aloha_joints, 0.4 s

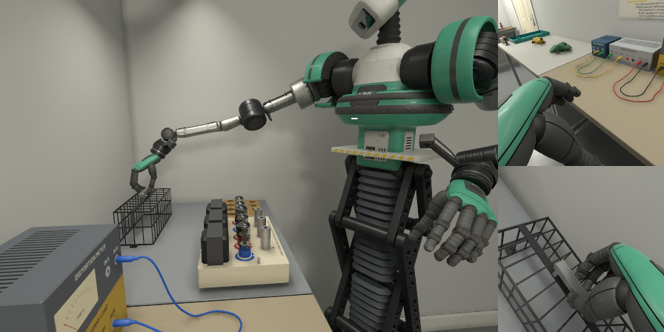R joints 52 41 -27 27 68 -47 -29, 590 -548 146, 0 6 -100, 100 -9 0, 11, tips 19 36 124, 23 66 125, 5 58 121, -11 50 114, -27 83 110. L joints -47 19 12 140 3 -35 60, 341 279 201, 50 -32 -81, -78 -57 -25, 96, tips 15 12 123, 21 -106 124, 4 -106 125, -13 -107 122, -28 -104 102. Torso joints 461. Base. Camera 833 463 411, -56 -81 -18, -82 57 -1
[-0.825, 0.328, 0.217, 2.450, 0.048, -0.616, 1.046, 1.00, 0.015, 0.012, 0.123, 0.021, -0.106, 0.124, 0.004, -0.106, 0.125, -0.013, -0.107, 0.122, -0.028, -0.104, 0.102, 0.914, 0.723, -0.479, 0.468, 1.184, -0.828, -0.512, 0.11, 0.019, 0.036, 0.124, 0.023, 0.066, 0.125, 0.005, 0.058, 0.121, -0.011, 0.050, 0.114, -0.027, 0.083, 0.110, 0.461, 0.000, 0.000, 0.000]

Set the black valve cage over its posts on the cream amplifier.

[-0.827, 0.329, 0.219, 2.450, 0.050, -0.615, 1.046, 1.00, 0.015, 0.012, 0.123, 0.021, -0.106, 0.124, 0.004, -0.106, 0.125, -0.013, -0.107, 0.122, -0.028, -0.104, 0.102, 0.901, 0.736, -0.481, 0.502, 1.178, -0.834, -0.487, 0.00, 0.018, 0.060, 0.113, 0.022, 0.055, 0.121, 0.005, 0.049, 0.116, -0.011, 0.043, 0.109, -0.027, 0.082, 0.110, 0.461, 0.000, 0.000, 0.000]
